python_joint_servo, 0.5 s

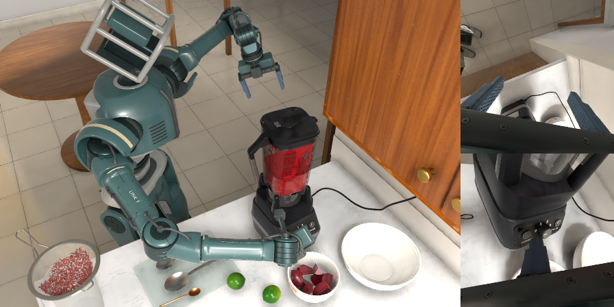R joints 77 40 -82 59 -51 70 -125, 591 -177 126, 3 74 -67, 73 44 53, 0. L joints 117 62 -85 126 100 -102 -10, 380 247 320, 30 7 -95, 92 25 31, 106. Torso joints 490. Base. Camera 680 -981 1165, -25 70 -67, 95 31 -3
right.servo_j([1.339, 0.690, -1.435, 1.029, -0.892, 1.223, -2.175])
right.gripper.move(0.000)
left.servo_j([2.048, 1.079, -1.488, 2.197, 1.743, -1.774, -0.183])
left.gripper.move(0.106)
torso.move(0.490)
base.move(0.000, 0.000, 0.000)

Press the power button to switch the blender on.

right.servo_j([1.314, 0.716, -1.439, 1.113, -0.907, 1.165, -2.145])
